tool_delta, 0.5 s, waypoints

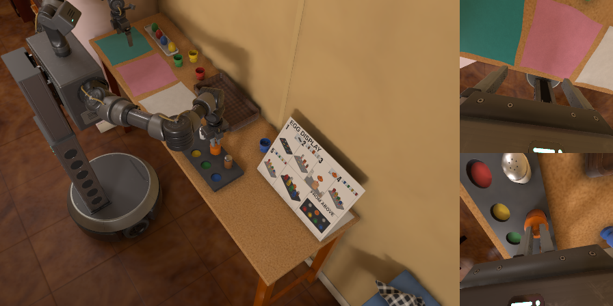R -53 1404 1048, 0 100 -1, 84 0 54, 15. L -514 1275 1605, 0 100 0, 60 0 -80, 110. Camera 1486, 1 82 58, 100 -1 0

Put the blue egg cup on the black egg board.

R500499495500500500517 L500500500
